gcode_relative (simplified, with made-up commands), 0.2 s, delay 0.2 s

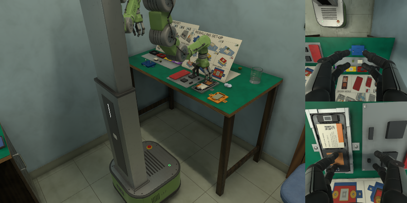R 505 -88 840, 1 0 -100, 0 100 0, 88, tips 19 -51 147, 18 53 148, -18 52 148, -18 -59 150. L 355 429 1085, 0 -1 -100, 1 100 -1, 29, tips 18 23 146, 18 -23 146, -18 -22 146, -18 23 146. Base. Camera -580 -1045 1585, 47 69 -54, 79 -60 -8

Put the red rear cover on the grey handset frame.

T1 G91 G1 X-8.2 Y46.0 Z0.6 A0.0 B0.0 C0.0 S86.1
T1 M100 (ring) 0.0 1.0 -0.4
T2 G91 G1 X0.1 Y0.5 Z-0.2 A0.0 B0.0 C0.0 S29.5
M100 (base) -0.4 -0.3 0.0
